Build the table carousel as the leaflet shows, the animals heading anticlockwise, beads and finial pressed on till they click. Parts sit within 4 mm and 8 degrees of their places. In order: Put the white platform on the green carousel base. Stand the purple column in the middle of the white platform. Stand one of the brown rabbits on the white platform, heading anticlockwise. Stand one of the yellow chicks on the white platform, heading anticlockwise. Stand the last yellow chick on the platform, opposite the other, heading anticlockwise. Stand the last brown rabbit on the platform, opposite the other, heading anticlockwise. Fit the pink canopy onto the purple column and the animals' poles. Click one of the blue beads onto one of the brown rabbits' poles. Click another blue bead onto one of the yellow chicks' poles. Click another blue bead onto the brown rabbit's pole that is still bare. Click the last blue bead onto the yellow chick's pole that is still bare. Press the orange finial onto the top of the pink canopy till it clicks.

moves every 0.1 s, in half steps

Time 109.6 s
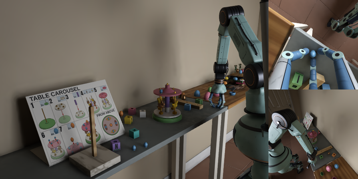C515 R631632629500600498435499424028t500478646i519511646m481511647e626493590

Rt500505500i496498500m505498500
hold
Rt500505500i496498500m505498500
Rt500505500i496497500m505497500
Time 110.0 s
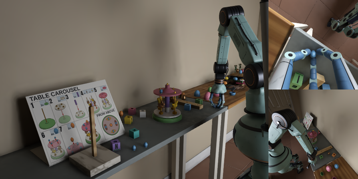C515 R631632629500600498435499424019t500483646i515509646m485509647e626493590

Rt500504500i496497500m505497500
Rt500501500i498499500m501499500
Rt500505497i493496496m507495495
Rt500511494i486492491m514491490
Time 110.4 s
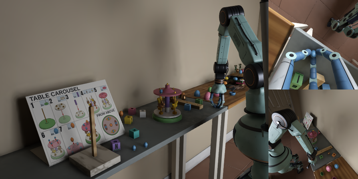C515 R631632629500600498435499424015t500485647i514508647m487507647e626493590

Rt500515492i482489488m519489487
Ri483490489m518490489
hold
hold
R500480500
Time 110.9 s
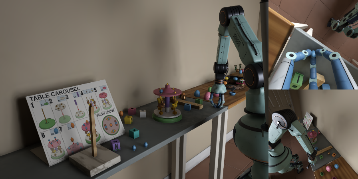C515 R631632629500600498435499424012t500486646i513507646m488507646e626493590

R497456499
R484438495500502500500
R466428492500504500500
R439426486500504500500
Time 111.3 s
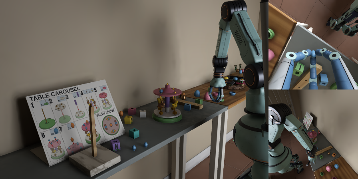C515 R627620628500600499434499425012t500486646i513507646m488507646e625485581

R414426479500506500500
R402432474498506501500
R397440474498506501500
R393444473498506501500
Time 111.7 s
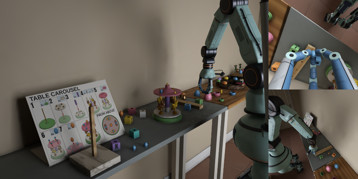C515 R607605623501600499431500428012t500486646i513507646m488507646e619478567

R393446473498506501500
R393450473499506503500
R392450471499506503500
R390452472498506501500
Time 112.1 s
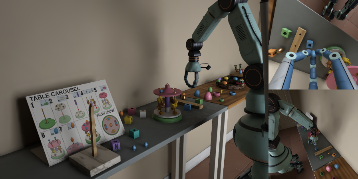C515 R584593617501600499427500431012t500486646i513507646m488507646e614476559

R393454473500506500500
R390456472501506502500
R388458470499506503500
R390462472499506503500
